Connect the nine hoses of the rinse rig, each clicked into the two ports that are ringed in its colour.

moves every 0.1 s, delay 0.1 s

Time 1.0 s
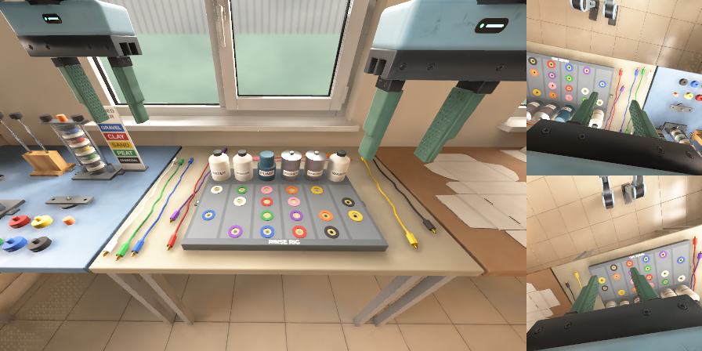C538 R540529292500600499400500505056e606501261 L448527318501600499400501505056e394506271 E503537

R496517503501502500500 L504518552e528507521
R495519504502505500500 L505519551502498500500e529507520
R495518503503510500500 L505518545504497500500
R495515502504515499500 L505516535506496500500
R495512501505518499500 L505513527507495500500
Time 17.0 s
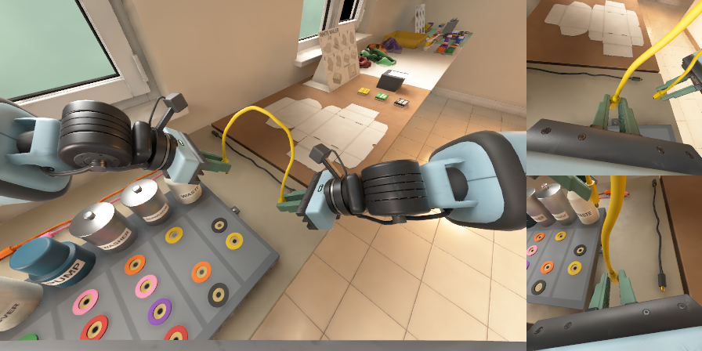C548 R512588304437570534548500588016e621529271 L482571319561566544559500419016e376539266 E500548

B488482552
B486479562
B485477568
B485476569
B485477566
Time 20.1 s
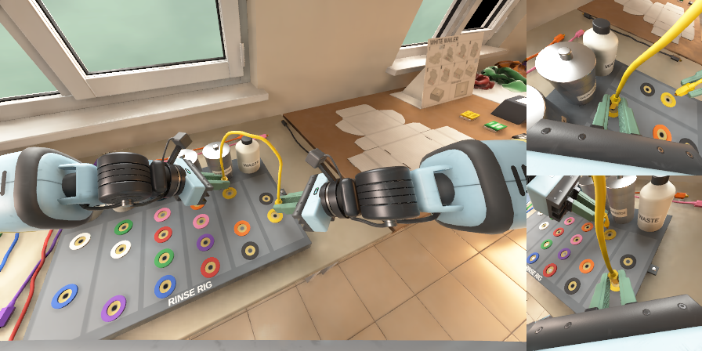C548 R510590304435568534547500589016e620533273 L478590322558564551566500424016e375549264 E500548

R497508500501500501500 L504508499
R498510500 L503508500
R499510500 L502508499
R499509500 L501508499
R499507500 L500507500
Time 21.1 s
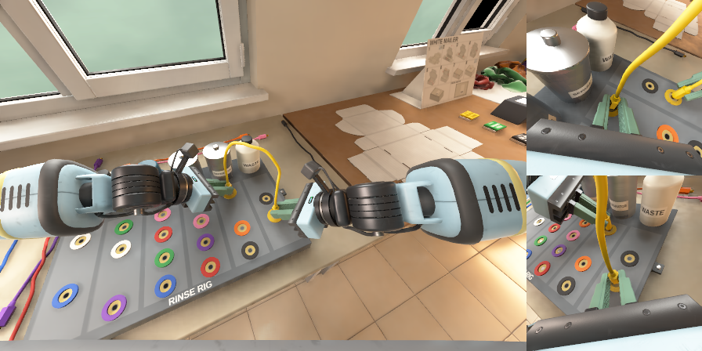C548 R508597304434566535547499589016e619540274 L480596322558563551566501424016e376553265 E500548

hold
R501508500 L499508500
R501511500 L499511499
R501514500 L499514499
R501517500 L499517499
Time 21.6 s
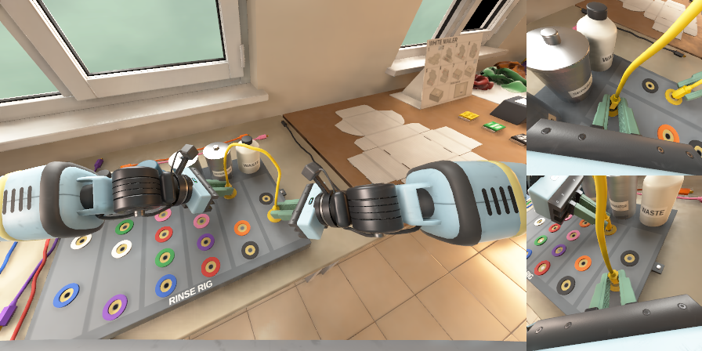C548 R509597305433565536546499589016e620541274 L479596322559562552566501424016e376554265 E500548

R501517500 L499517499
R501520500 L499520499
R501523500 L499523499
R501525500 L499526499
hold
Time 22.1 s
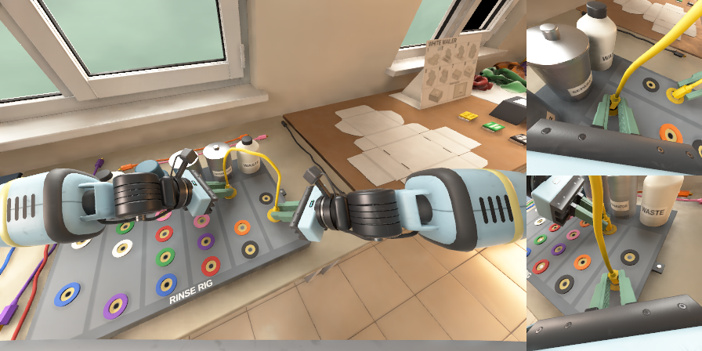C548 R509599305432563537546498589016e621544274 L479598323560560553565502424016e375556265 E500548

R501522500
hold
hold
R501515501e491495507 L499516500
R500509501 L500509500e504494507
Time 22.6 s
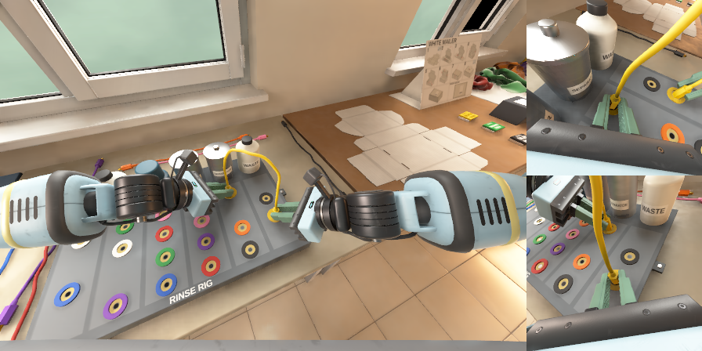C548 R509599305432563537546498589016e621544274 L479598323560560553565502424016e375557264 E500548

R499504501 L500504501
R499500501 L501500501
R499499501
L500499500
L500499500
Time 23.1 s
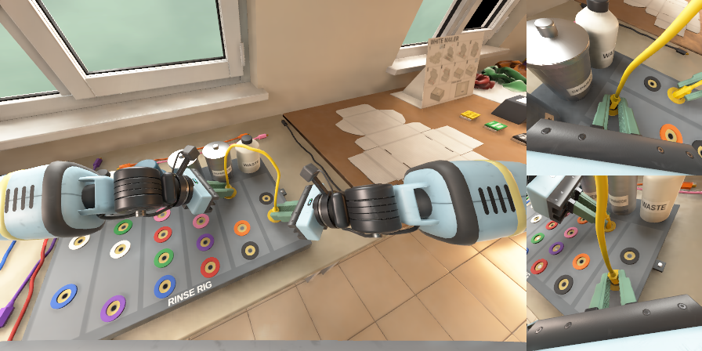C548 R509599304434567535546500589016e619540274 L480598322558564550566500424016e376553265 E500548

hold
R499498500500500500514 L500499500500500500514
hold
hold
R501501500
R501500500 L500500500
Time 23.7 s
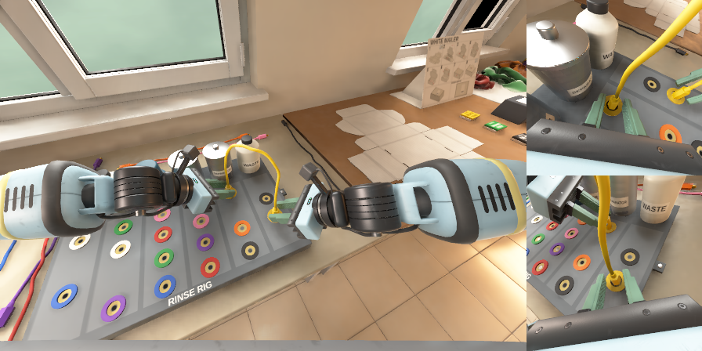C548 R508598304434567535546500589030e618539275 L480597322558564550565500424030e376553265 E500548

R503495499 L498495498
R505488497 L495489496
R509479495 L492480492
R513472493e513476486 L489471490
R515463491 L488462489
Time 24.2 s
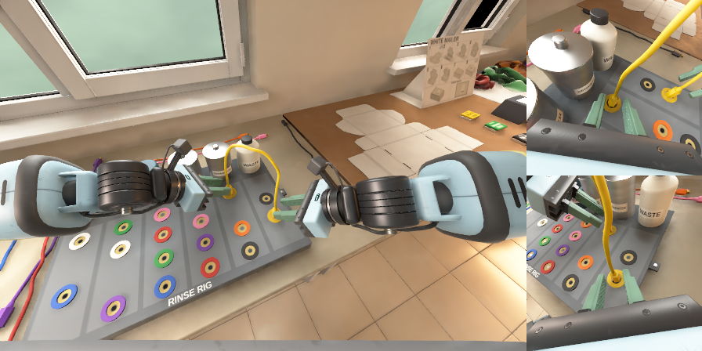C548 R512591302434567535547500589030e621536272 L477591319558564550566500424030e374551263 E500548

R515457491 L487456489e489475486
R513454493 L489453490e490475487
R509454495 L493453494499500500500e496477493
R505461498499499497500 L496461498497501502500
R503472502497497494500e497488498 L498471502495502505500
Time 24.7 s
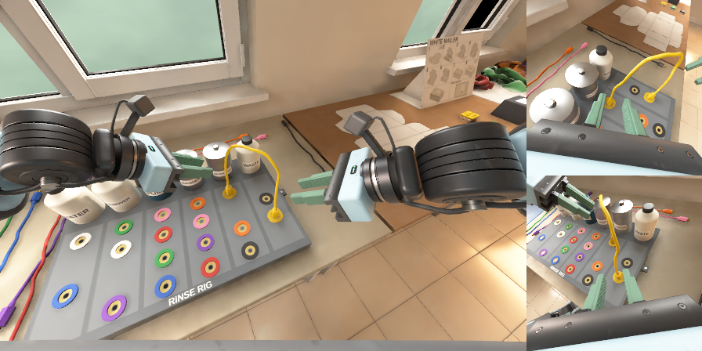C548 R518568299435567535547499589030e628520261 L471567315557565550565500424030e369539257 E500548

R504485506495495490500e493496507 L498484508493504509500
R508496508493494486500e491499512 L496495513491505512500
R512500511493494485500 L494500516489505513500
R514501513493494485526 L493501517489505513526
R517500516494494484500 L492500519490506514500
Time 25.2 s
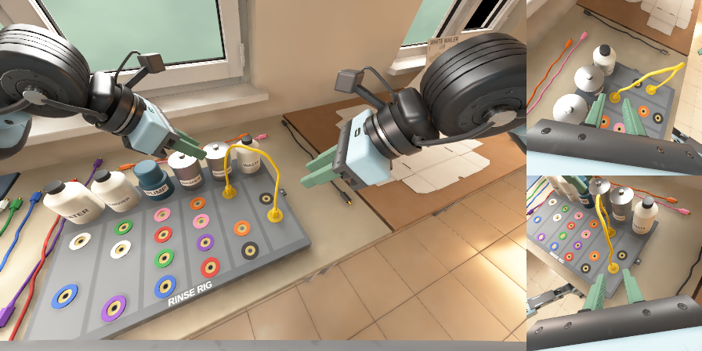C548 R523562303449583521538499593031e624516263 L469561321547582534559500419031e375530264 E500548

R519501518494493484500 L491501520491506514500
R520501521495493484500 L490501521491505514500
R522502525495494484500 L489501522491505515500
R523503528496494484500 L488503521492505515500
R524505530496494484500e479493513 L488504520492505515500
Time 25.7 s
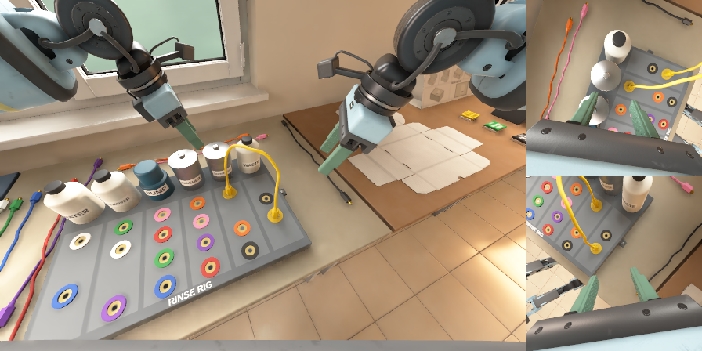C548 R533563314474596507525500597056e616512270 L464562332525596514550500413056e389525276 E500548

R525506532497494484500e477494514 L488505519492506515500
R525506533498494484500e475496515 L488506517493506515500
R522507532498494485500 L489507514494505514500
R518507528498495487500 L491507511495504512500
R514506523499496489500 L493506508496503510500
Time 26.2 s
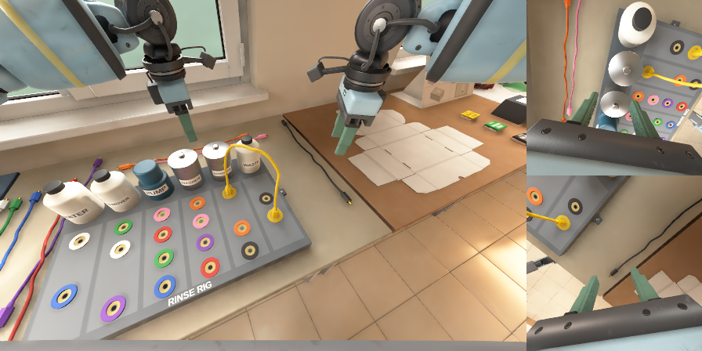C548 R546566331502600499514500599056e604510278 L458565341500600499540500409056e404521284 E500548

R511505518500497491500 L494505505497502508500
R508504513500498494500 L497503503498502505500
R505502508500499496500 L498502502499501503500
R502501504 L499502501
hold
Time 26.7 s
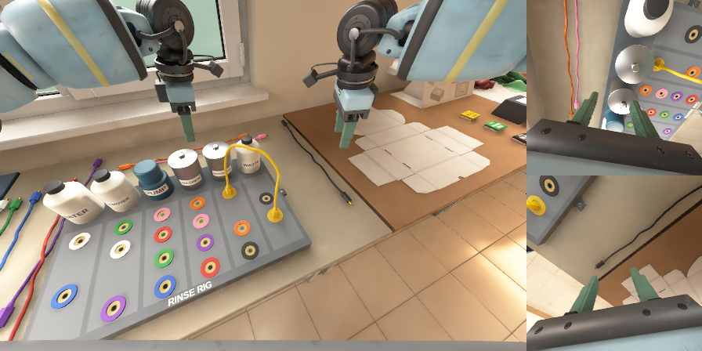C548 R550568339514599499509500600056e596511282 L456567343489599495537500407056e411521287 E500548

hold
hold
B503502504
B513508515
B526516531
B537524546
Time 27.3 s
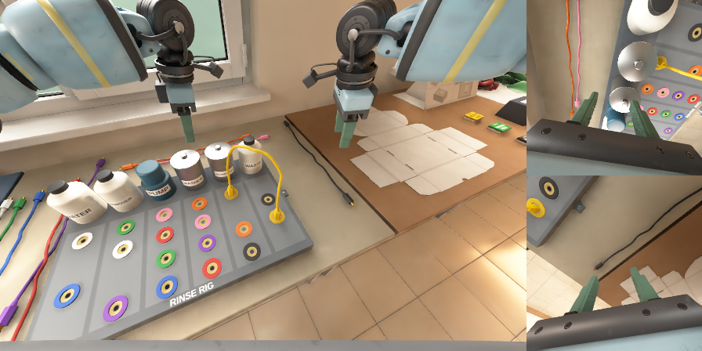C548 R550568339514599499509499600056e595512283 L456567343488599496537501407056e410521288 E500548

B544529556
B547531560
B545530558
B539526551
B530520539
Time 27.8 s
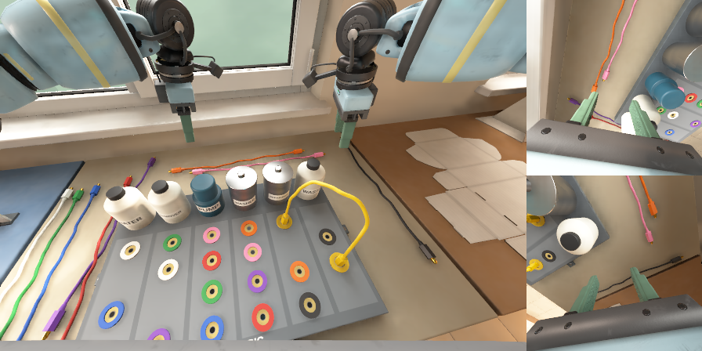C548 R550568339514599499509500600056e596511282 L456567343489599495537500407056e411521287 E500548

B518512523
hold
hold
hold
hold
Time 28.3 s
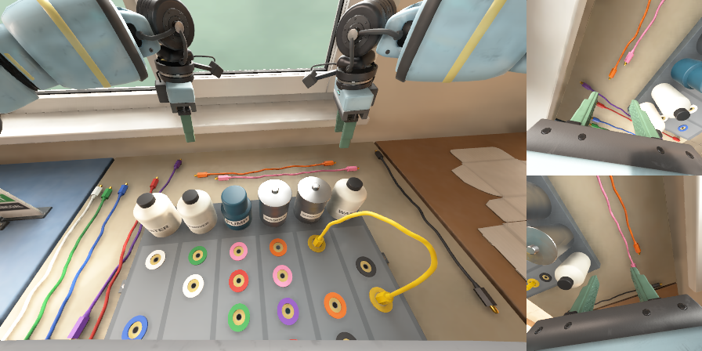C548 R551568339514599499510500600056e595511282 L456567343489599495537500407056e411521287 E500548

hold
hold
hold
R503501504500499498500 L499501501499501502500
R506504511500498495500 L497504503498502505500
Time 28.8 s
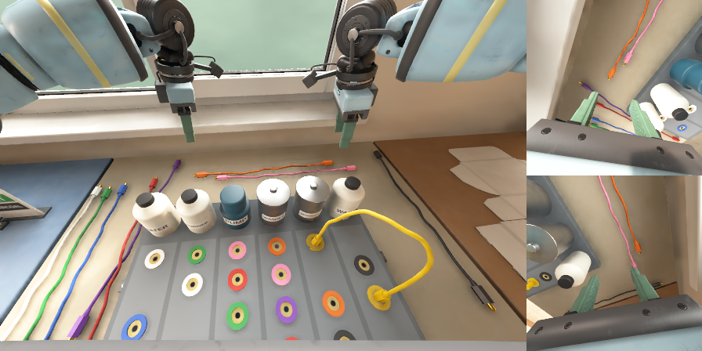C548 R550568339514599499510500600056e596511282 L456567343489599496537500407056e411521287 E500548

R509507518499497492500 L496507504497503508500
R511510523499496489500 L495509504496505510500e517497504
R512512526500494486500 L493512503496506513500e520494504
R511514528500493484500 L493514503496508515500e523494504
R509517526500493484500 L494517502495509516500e525499505
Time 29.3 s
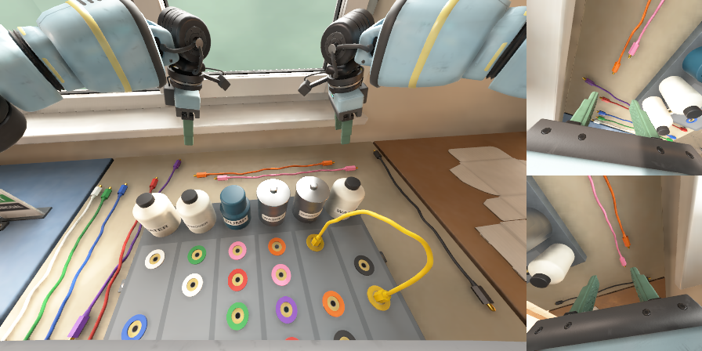C548 R555572349531595499503500600056e585514287 L453572345473596491530500405056e419520289 E500548

R508518522501493484500 L495518502496509516500e523503505
R505519516501493483500 L496520500497509516500
R503520510502493483500 L497521499497508516500
R501524505502494485500 L499524499498507515500
R501526501502495488500 L500526500498506513500
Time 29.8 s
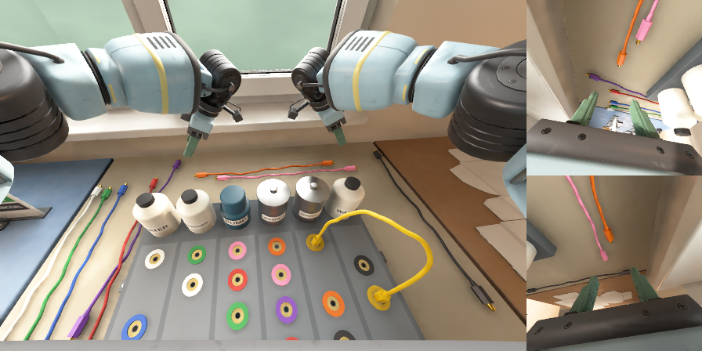C548 R559582359558582506490500599056e569523292 L451582345444582492514500401056e431523292 E500548

R500526500501496492500 L501526500499504509500
R500522500501498496500 L500524500
R500517500 L500518500500500501500
R500512500 L500511500
R500506500500500500500 L501505500
